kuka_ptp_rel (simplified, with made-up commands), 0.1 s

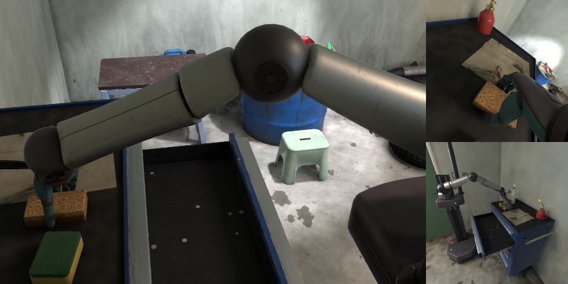R joints -73 71 5 45 -48 53 97, 331 684 981, -2 14 -99, 99 10 0, 69, tips 15 4 125, 21 88 125, 4 88 125, -12 88 122, -26 83 111. Torso joints 807. Camera -349 480 1593, 80 -13 -59, -17 -99 0

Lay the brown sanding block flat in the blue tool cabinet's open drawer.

GRIP(61.0)
SET_thumb({thumb_x 0.0, thumb_y 1.2, thumb_z 0.0})
SET_index({index_x 0.0, index_y -1.7, index_z 0.0})
SET_middle({middle_x 0.0, middle_y -1.7, middle_z 0.0})
SET_ring({ring_x 0.0, ring_y -1.7, ring_z 0.0})
